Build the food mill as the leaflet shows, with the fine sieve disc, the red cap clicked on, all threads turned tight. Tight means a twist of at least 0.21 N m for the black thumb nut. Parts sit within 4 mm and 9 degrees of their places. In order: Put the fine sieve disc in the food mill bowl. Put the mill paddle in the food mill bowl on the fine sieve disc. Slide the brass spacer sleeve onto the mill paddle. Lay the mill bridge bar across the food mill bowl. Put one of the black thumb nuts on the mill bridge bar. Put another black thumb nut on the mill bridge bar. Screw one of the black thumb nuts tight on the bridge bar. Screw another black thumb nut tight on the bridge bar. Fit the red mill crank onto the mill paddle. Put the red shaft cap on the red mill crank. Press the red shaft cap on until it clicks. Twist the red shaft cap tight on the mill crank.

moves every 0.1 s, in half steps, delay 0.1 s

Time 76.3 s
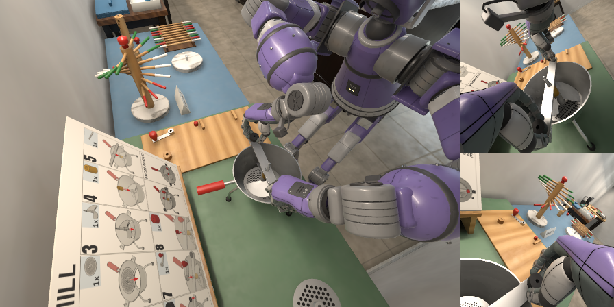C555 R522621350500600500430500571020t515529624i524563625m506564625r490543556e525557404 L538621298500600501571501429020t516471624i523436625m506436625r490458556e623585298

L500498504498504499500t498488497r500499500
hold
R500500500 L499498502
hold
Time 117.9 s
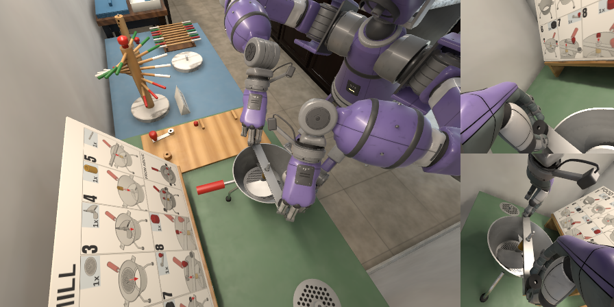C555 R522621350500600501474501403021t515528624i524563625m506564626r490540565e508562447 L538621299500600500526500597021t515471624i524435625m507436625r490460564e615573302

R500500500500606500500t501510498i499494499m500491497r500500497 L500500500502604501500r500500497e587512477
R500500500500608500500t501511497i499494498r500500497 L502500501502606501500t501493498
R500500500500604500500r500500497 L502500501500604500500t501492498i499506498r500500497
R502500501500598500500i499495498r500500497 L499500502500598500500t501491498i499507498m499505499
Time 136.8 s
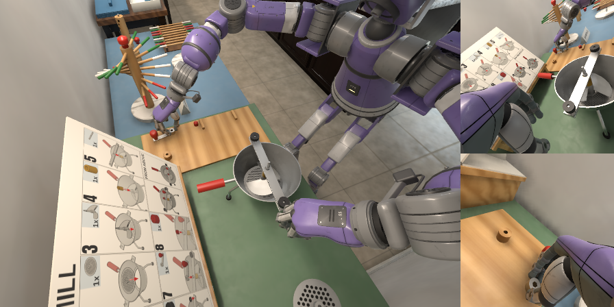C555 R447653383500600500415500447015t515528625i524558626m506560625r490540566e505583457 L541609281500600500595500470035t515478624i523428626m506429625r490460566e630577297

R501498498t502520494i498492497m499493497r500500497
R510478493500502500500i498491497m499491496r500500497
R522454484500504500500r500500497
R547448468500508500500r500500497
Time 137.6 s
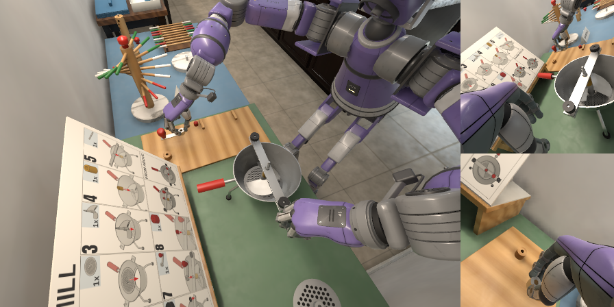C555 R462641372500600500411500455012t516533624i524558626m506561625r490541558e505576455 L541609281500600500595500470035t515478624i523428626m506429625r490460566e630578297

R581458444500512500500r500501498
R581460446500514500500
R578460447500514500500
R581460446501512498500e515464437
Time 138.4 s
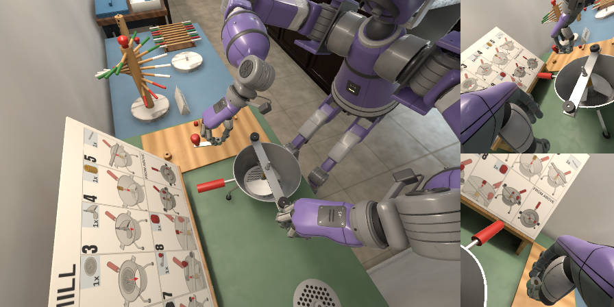C555 R498623348500600500404500473012t516533624i524558625m506561625r490542556e510563431 L541609281500600500595500470035t515478624i523428626m506429625r490460566e630577297

R578460447500512500500t500516495r500501500
R578460447501512498500
R581460446500512500500
R577468449500512500500
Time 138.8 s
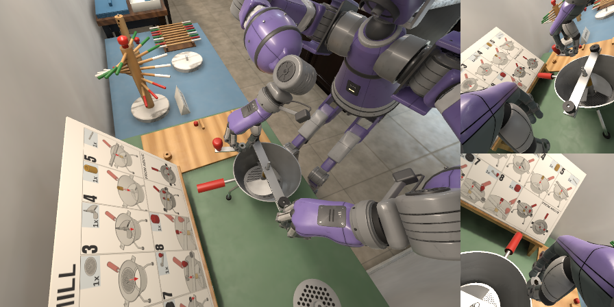C555 R515614336500600500402500482012t515533624i524558625m506561625r490543556e518558415 L541609281500600500595500470035t515478624i523428626m506429625r490460566e630577297

R574476451500512500500
R559490460500510500500
R541502470500506500500
R520506485
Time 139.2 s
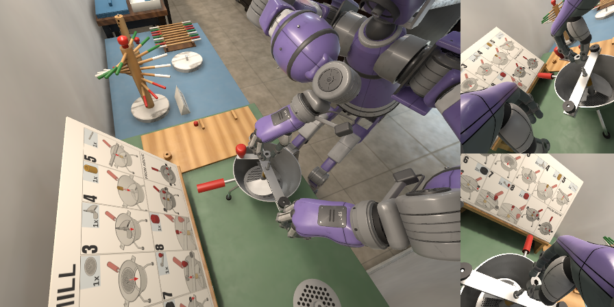C555 R529610326500600500400500490012t515533624i524558625m506561625r490543556e528555401 L542609281500600500595500470035t515478624i523428626m506429625r490460566e630577297

hold
hold
hold
hold
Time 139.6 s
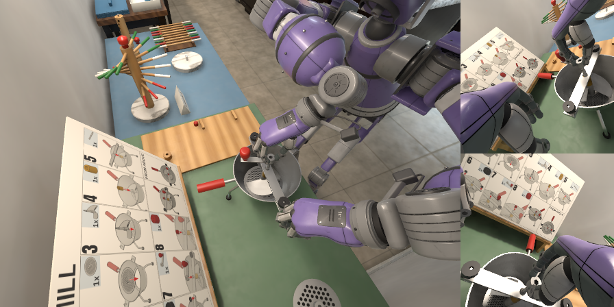C555 R531611325500600500400500491012t515533624i524558625m506561625r490543556e530556398 L541609281500600500595500470035t515478624i523428626m506429625r490460566e630577297

hold
R500500500498496504500
R502502501498490505500t499516494i499492497m500490495
R501502503499488506500
R501504503499488506500
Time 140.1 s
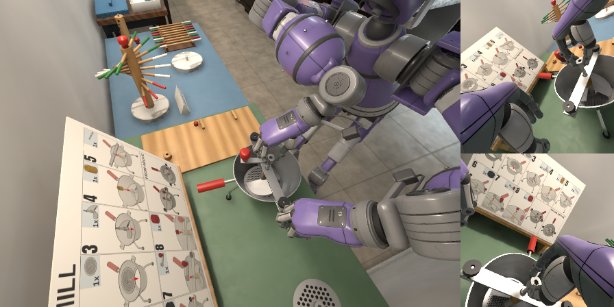C555 R531611325498600499401498486011t515533624i524558625m506561625r490543556e530556399 L541609281500600500595500470035t515478624i523428626m506429625r490460566e630577297

R502504501499486508500e499490508
R502504501499488508500
R500506500500492504500
R500512500499494502500
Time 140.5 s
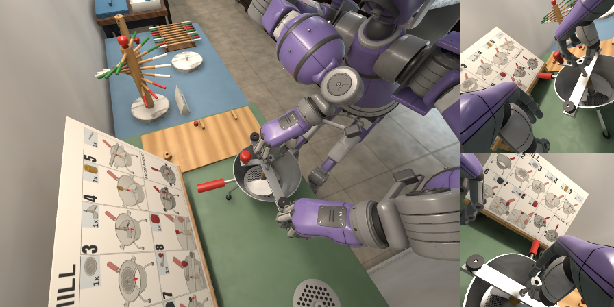C555 R531612325492600498403492477011t514533624i524557625m506562625r490543556e529554401 L542609281500600500595500470035t515478624i523428626m506429625r490460566e630577297

hold
Rt501515495i498494498m500489495
R500500500
hold
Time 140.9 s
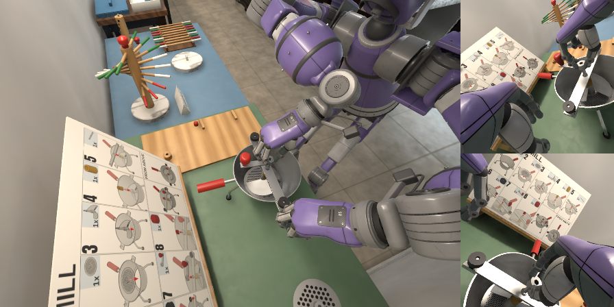C555 R531613325492600498403492475011t514533624i524557625m507561625r490543556e529555401 L541609281500600500595500470035t515478624i523428626m506429625r490460566e630577297

hold
R500504500499502502500
R503508499
R503512499501500503500
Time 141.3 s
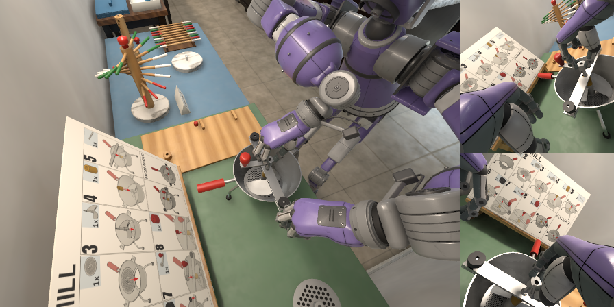C555 R531614325491600497403491476012t514533624i524558625m507561625r490543556e529555401 L541609281500600500595500470035t515478624i523428626m506429625r490460566e630577297

R500512500
R500508500
hold
hold
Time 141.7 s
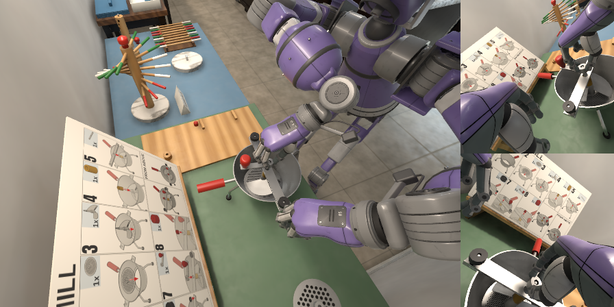C555 R531616325491600498403490476012t514533624i524558625m507561625r490543556e529556400 L541609281500600500595500470035t515478624i523428626m506429625r490460566e630577297

hold
R500500500498504499500
R499502502497508501500
R500506500
R500512500500500500500
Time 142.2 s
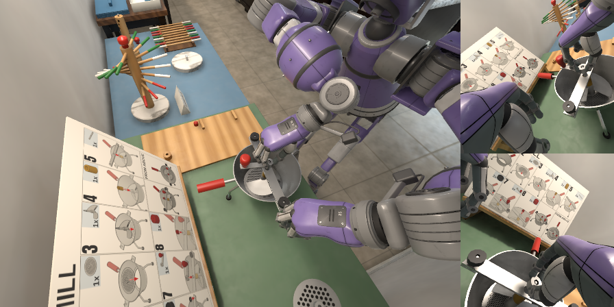C555 R531617325490599497403490479012t515533624i524558625m507561625r490543556e529556400 L541609281500600500595500470035t515478624i523428626m506429625r490460566e630577297

R500514500500498500500t502515496m499488495
R500512500500498500500
R500508500500498500500
hold
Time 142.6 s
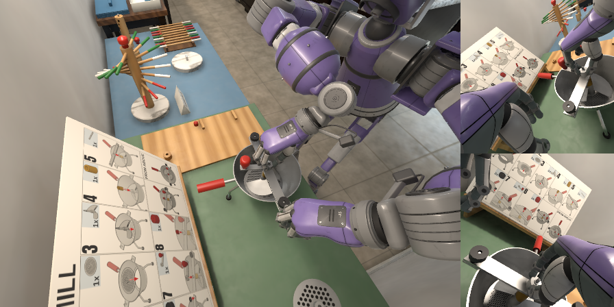C555 R531619325491600497403490478012t515533624i524558625m507561625r490543556e529558399 L541609281500600500595500470035t515478624i523428626m506429625r490460566e630577297

hold
Rt500508498i499497499m499494498
Rt499500500i500499500m500499500
Rt500499500i500501500m500501500
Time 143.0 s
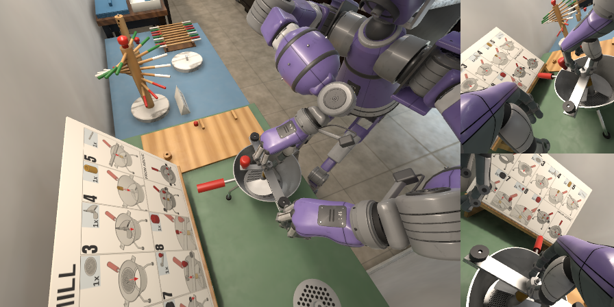C555 R531619325491600497403490478012t516532624i524558625m506561626r490543556e529558399 L541609281500600500595500470035t515478624i523428626m506429625r490460566e630577297

R500496500t500498500i500502500m501502500
R500472500t500498500i500502500
R497446503500502500500t500498500i500503500m500502500
R480438522500510500500t500495500i500508500m500505500r500498504
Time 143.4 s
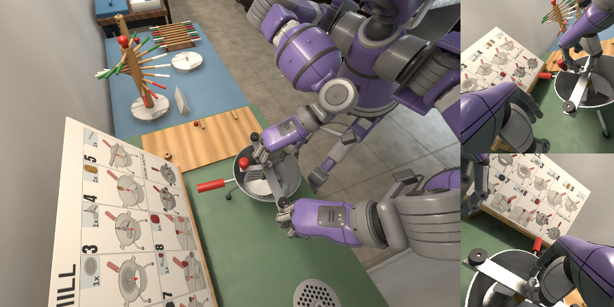C555 R531615325490599497403490478017t515530625i524560626m507563626r490543556e529557400 L541609281500600500595500470035t515478624i523428626m506429625r490460566e630577297

R462446542501522498500t500496500r500499505
R445474561501532498500m499503499r500499505
R434504571501538498500r500499505
R433528573500538496500r500499504
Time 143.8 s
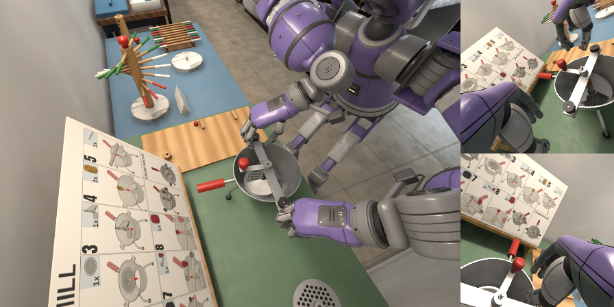C555 R521607336491600499400491496027t515526625i524568626m506568625r490542561e526551407 L541609281500600500595500470035t515478624i523428626m506429625r490460566e630577297

R433538573500538496500r500499504
R436542572499538497500
R434542571499538497500e472516540
R434544571499538497500
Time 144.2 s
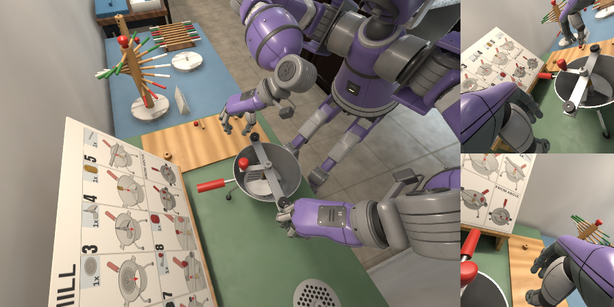C555 R507615352494600500403494525028t515525625i524568626m506568625r490540566e518555417 L541609281500600500595500470035t515478624i523428626m506429625r490460566e630577297

R436542570499536497500
R436542572501536498500
R436542570501536498500
R434542571499538497500
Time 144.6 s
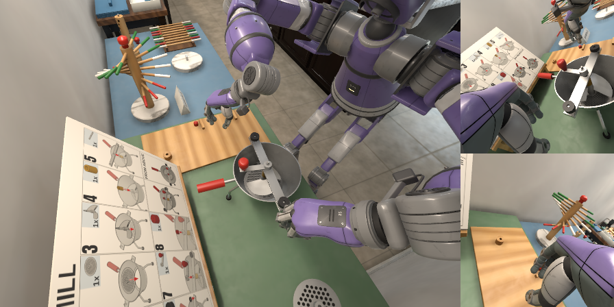C555 R493624368496600501414496551028t515525625i524568626m506568625r490540566e512560427 L541609281500600500595500470035t515478624i523428626m506429625r490460566e630577297

R434542571499538497500
R436542572499536497500
R436544570499536497500
R441546566499536497500
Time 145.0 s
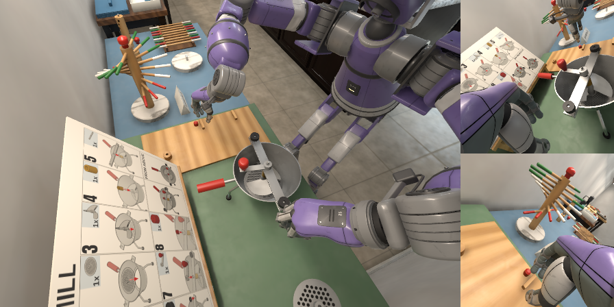C555 R479634384499600500432499573028t515525625i524568626m506568625r490540566e508567436 L541609281500600500595500470035t515478624i523428626m506429625r490460566e630577297

R449548556499532497500
R467550536500520500500
R485544515e498516499
R497526503
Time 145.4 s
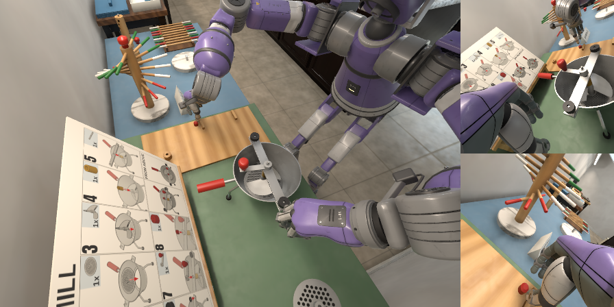C555 R470644394500600500447500585028t515525625i524568626m506568625r490540566e506574441 L541609281500600500595500470035t515478624i523428626m506429625r490460566e630577297

hold
hold
R500498500
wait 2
R500518500
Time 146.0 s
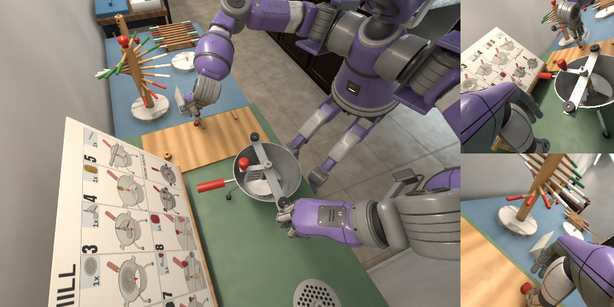C555 R470647395500600500447500585028t515525625i524568626m506568625r490540566e506575440 L541609281500600500595500470035t515478624i523428626m506429625r490460566e630577297

R500534500
R498536499
R497528501
R499516502
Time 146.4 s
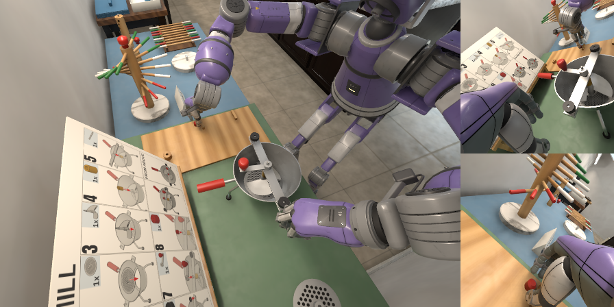C555 R470652395500600500447500585028t515525625i524568626m506568625r490540566e506578439 L541609281500600500595500470035t515478624i523428626m506429625r490460566e630577297

hold
hold
Rt500503500i500496500m500498500
Rt500506500i500494500m500496500
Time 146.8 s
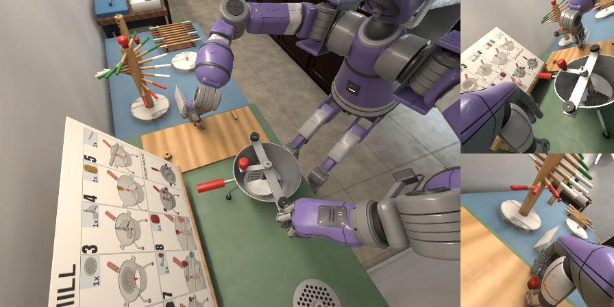C555 R470654395500600500447500585027t515526625i524568626m506568625r490540566e505579439 L541609281500600500595500470035t515478624i523428626m506429625r490460566e630577297

Ri500494500m500496500
Rt500505500i500494500m500496500
Rt500505500i500494500m500496500
Rt500505500i500494500m500496500
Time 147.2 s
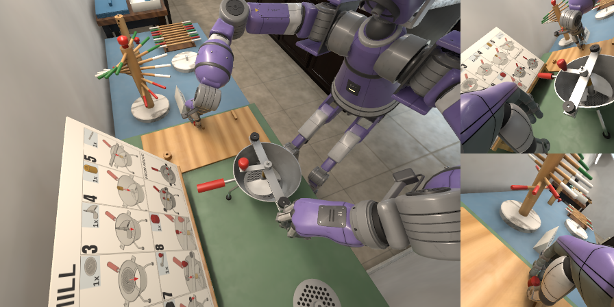C555 R470654395500600500447500585015t515532625i524560626m506563625r490540566e505579439 L541609281500600500595500470035t515478624i523428626m506429625r490460566e630577297

Rt500500499i499499499m500496500
Rt500499499m500496500
Rm500495500
Rt501506499i500496499m500500499
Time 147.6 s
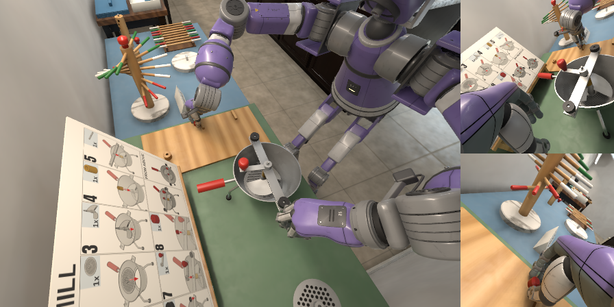C555 R469654395500600500447500585013t515531624i524559625m506559625r490540566e505579439 L541609281500600500595500470035t515478624i523428626m506429625r490460566e630577297

Rt501511498i500494499m500500499r500500498
Rr500500497
R501496498t501508498m500498499r500500497
R508476491500492500500m500497498r500500497
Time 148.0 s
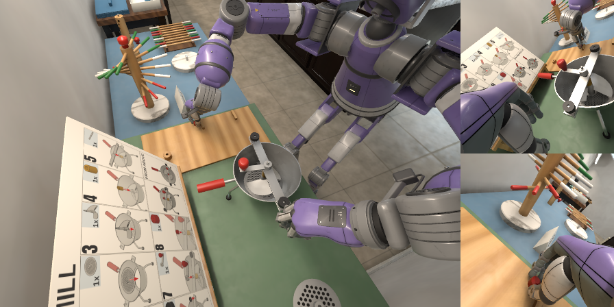C555 R470654395500600500447500585011t514533624i525558626m506560625r490540564e505579439 L541609281500600500595500470035t515478624i523428626m506429625r490460566e630577297

R518454479500480500500r500500497
R530450465500464500500m500497499r500500497
R543458451501452498500
R551460444501444498500r500501498
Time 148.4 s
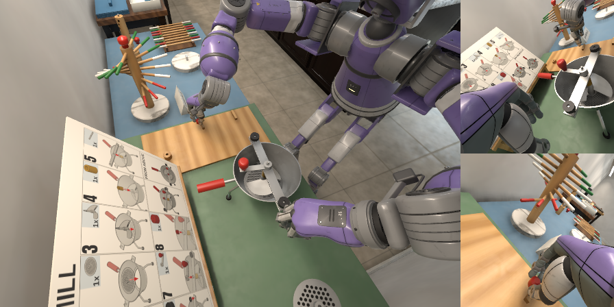C555 R475645389500600500431500572011t514533624i525558626m506560625r490541560e506574440 L541609281500600500595500470035t515478624i523428626m506429625r490460566e630577297

R551460444500442500500
R550460445500444500500e508466497
R552460442498442499500r500501498
R551462444498444499500
